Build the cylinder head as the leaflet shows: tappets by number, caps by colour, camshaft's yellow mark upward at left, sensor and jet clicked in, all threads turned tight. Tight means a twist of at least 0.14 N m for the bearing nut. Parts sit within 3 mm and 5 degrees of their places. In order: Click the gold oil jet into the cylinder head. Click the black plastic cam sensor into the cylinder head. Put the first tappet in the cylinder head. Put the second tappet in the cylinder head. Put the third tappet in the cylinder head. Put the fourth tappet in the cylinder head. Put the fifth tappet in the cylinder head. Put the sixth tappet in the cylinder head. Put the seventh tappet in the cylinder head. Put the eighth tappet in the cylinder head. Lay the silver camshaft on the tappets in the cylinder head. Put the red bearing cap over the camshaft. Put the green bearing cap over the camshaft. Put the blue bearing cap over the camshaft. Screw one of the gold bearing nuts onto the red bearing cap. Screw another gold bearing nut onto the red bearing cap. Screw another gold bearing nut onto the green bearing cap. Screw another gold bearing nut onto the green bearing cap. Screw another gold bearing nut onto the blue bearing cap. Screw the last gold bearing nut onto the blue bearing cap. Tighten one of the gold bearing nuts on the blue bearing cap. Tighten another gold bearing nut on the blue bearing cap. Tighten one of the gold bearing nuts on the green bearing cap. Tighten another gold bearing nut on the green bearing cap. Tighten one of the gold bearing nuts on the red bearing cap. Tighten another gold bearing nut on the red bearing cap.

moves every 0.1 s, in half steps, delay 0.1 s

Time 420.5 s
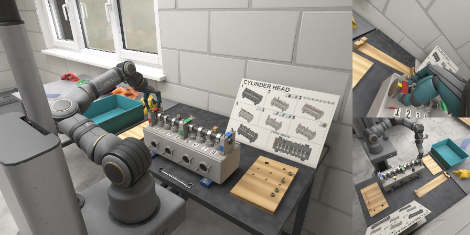C526 R470611508500600500588500547019t517516605i513558606m506536562e412579425

R517500491t495508499
R513500485t493506499
R509500487t492502500
R503500490t496499500
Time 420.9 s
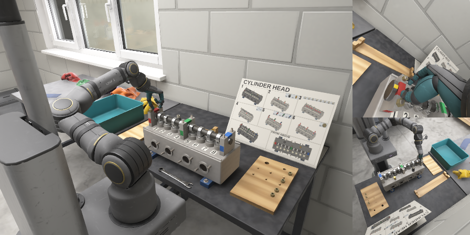C526 R473611507500600501588499548010t513525604i513558606m506536562e412578424

R502500494t500497501
R500498494t501496501
R500498494t502496501
R498500494
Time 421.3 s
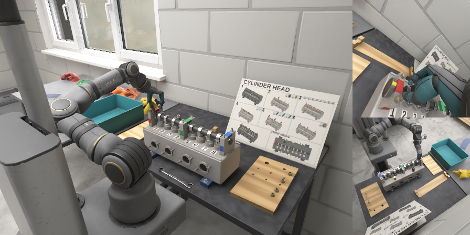C526 R473611506500600501588499548010t512524604i513558606m506536562e412578423

R495500492t502495501
R491500491e494508494
R487500493t502493501
R488500499
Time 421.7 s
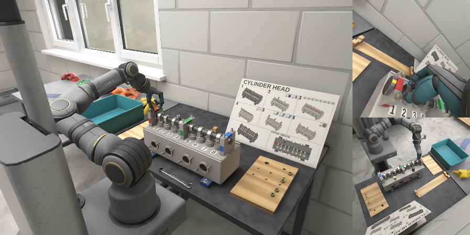C526 R472611504500600500588499548012t512522605i513558606m506536562e411579422

R488500505
R489500511t503496500
R491500515t504497500
R495500516t505500500
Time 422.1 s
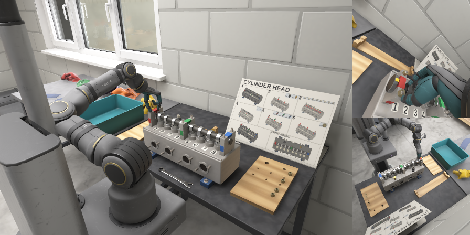C526 R469611505501600500588499548018t510517605i513558606m506536562e411579422

R501500516t506503500
R507500514t505505500
R513498509t503507499
R517498507500498500500t500506499
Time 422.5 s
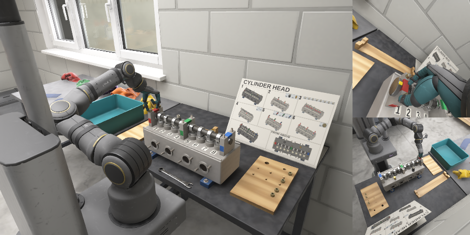C526 R469611507501600500588499548018t516516605i513558606m506536562e412579424

R518498503t498506499
R520500499t496506499
R517500491t495504499
R515500485t493504499
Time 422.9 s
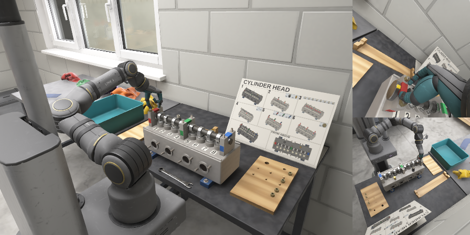C526 R471611508501600500587499549014t519521604i513558606m506536562e413578425

R511500481t491502500
R503498482t492500500
R497500488t497498501
R498500494t501497501
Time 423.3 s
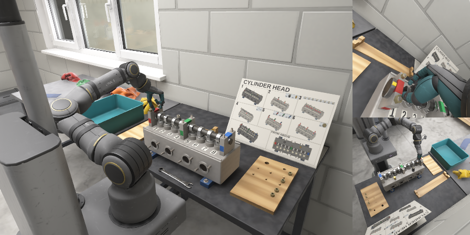C526 R473611506501600500587499549010t511524604i513558606m506536562e412578424

R498500496t502496501
R498498496
R496498496t503497501
R496500496
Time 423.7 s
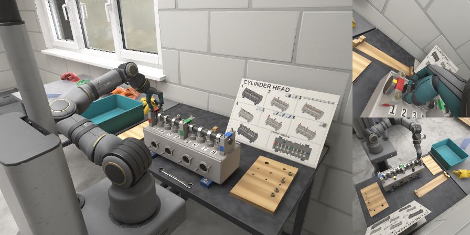C526 R472611504501600500587499549013t511522604i513558606m506536562e411578422

R494500498t503497500
R490500501t503497500
R488500505
R489500509t504494501
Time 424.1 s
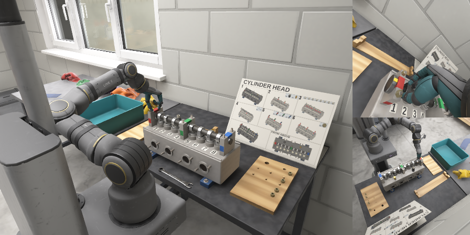C526 R471611504501600500587499549011t511524604i513558606m506536562e411578422

R491500515t506494501
R493502517t508494501
R495502518500498502500t510494502
R499504518t512495502
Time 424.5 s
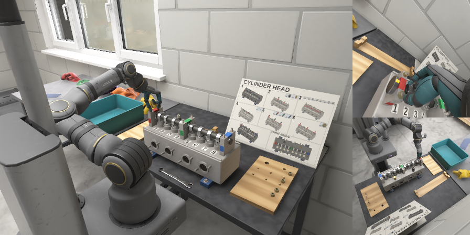C526 R470610505501600500587499549013t507522603i513558606m506536562e411578422

R509508515t511497501
R515510509t509499501
R518506503t504502500
R520500497t498503500e500506504
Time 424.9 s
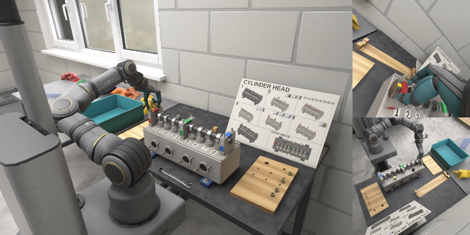C526 R470611508500600500587500550019t519516605i513558606m506536562e412578424

R516498493t494504499
R513500489t493505499
R509500483t491504499
R507500479t489503500
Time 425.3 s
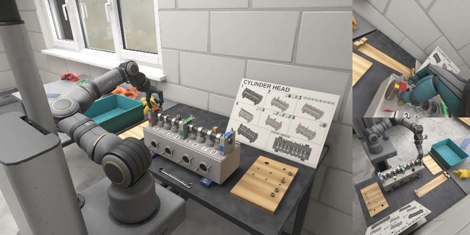C526 R472611507500600500587500550015t522519605i513558606m506536562e412578424

R504498498500500500500t486503500
Rt483502500
Rt481501499
Rt482502498
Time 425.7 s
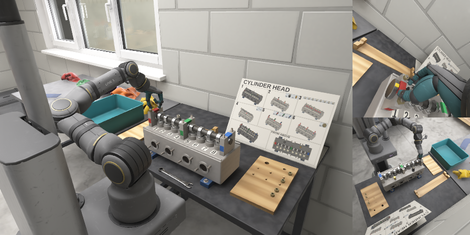C526 R471611508500600501587500549014t521521605i513558606m506536562e412578424

Rt481502498
Rt480502498
R510492493t479503497
R509480491t478503497
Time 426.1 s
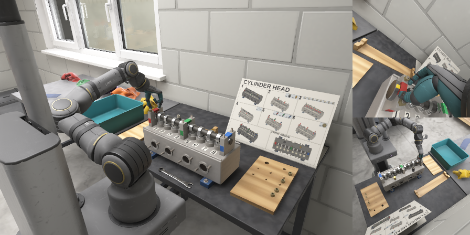C526 R471611508500600501587500549014t519521605i513558606m506536562e412578425

R509470491t478503497
R509464489t477503496
R504476496t497499500
R500488502t511497502
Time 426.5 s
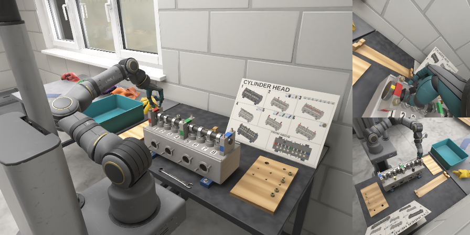C526 R472606507500600501587500549011t498524602i513558606m506536562e413576424

Rt514497503
hold
Rt505500501
Rt502500500
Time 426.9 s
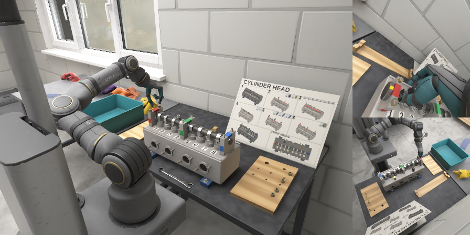C526 R472605507500600500587500550014t510521604i513558606m506536562e413576425

hold
hold
R502500500
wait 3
Re509462487
Re520428476
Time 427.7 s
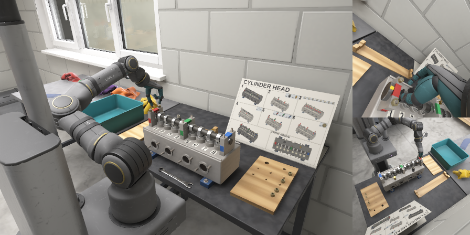C526 R472605507500600500587500550014t512521604i513558606m506536562e413576425

Re532408470
Re540412473
Re548420476
Re555426480
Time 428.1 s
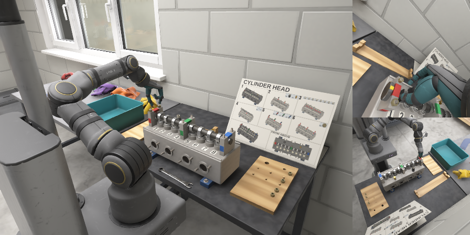C526 R472605507500600500587500550014t512521604i513558606m506536562e420558419

R502500500e559434484
Re561442485
Re563448489
Re566456491
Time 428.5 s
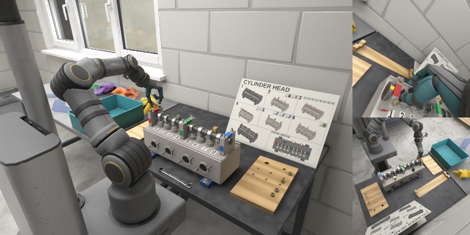C526 R472606507500600500587500550014t512521604i513558606m506536562e431547416

R502498500e552468494
Re530484498
R502498500
hold
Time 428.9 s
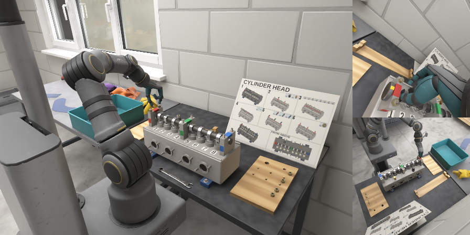C526 R472605507500600501587500550014t512521604i513558606m506536562e438543415

hold
R504484498t500495500i499504500
R508468495
R533460480
